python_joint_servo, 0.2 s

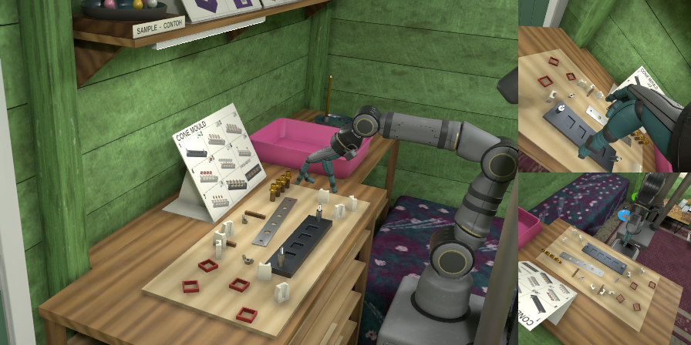R joints -10 -21 -2 110 -6 55 9, 411 41 259, 0 0 -100, 100 0 0, 69, tips 13 -10 103, 15 89 104, 3 53 95. Torso joints 425. Base. Camera -1 1325 854, 38 -84 -39, -90 -43 5
arm.servo_j([-0.170, -0.371, -0.041, 1.912, -0.111, 0.960, 0.161])
arm.gripper.move(0.069)
arm.move_thumb(0.013, -0.010, 0.103)
arm.move_index(0.015, 0.089, 0.104)
arm.move_middle(0.003, 0.053, 0.095)
torso.move(0.425)
base.move(0.000, 0.000, 0.000)

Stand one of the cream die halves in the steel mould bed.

arm.gripper.move(0.061)
arm.move_index(0.013, 0.089, 0.104)
arm.move_middle(0.005, 0.036, 0.063)
